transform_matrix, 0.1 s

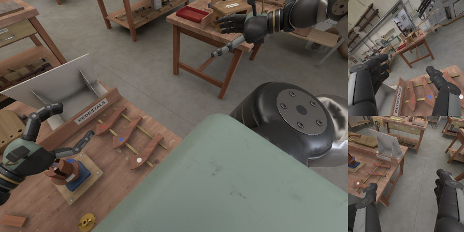R 343 -541 1224, 82 30 -50, 43 -89 17, 126, tips 0 -75 145, 23 74 147, 0 74 147, -23 74 147. L 448 -9 1161, 29 -95 -11, -77 -17 -62, 84, tips 0 56 146, 23 -46 147, 0 -46 147, -23 -46 147. Base. Head -46 56. Camera 101 -53 1506, 38 -40 -83, -72 -69 0
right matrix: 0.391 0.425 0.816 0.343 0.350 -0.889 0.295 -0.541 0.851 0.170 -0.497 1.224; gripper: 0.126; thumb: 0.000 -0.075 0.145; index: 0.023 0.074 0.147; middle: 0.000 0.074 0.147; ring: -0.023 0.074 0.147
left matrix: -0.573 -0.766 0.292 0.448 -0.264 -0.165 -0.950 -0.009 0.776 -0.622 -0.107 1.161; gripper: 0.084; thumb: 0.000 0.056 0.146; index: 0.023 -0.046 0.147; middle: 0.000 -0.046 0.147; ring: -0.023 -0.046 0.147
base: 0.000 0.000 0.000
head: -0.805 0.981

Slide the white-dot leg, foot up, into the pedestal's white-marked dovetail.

right matrix: 0.391 0.425 0.816 0.343 0.351 -0.889 0.294 -0.540 0.851 0.172 -0.497 1.224
left matrix: -0.682 -0.702 0.206 0.443 -0.251 -0.039 -0.967 -0.015 0.687 -0.711 -0.149 1.144; gripper: 0.066; thumb: 0.000 0.047 0.145; index: 0.023 -0.034 0.147; middle: 0.000 -0.034 0.147; ring: -0.023 -0.034 0.147
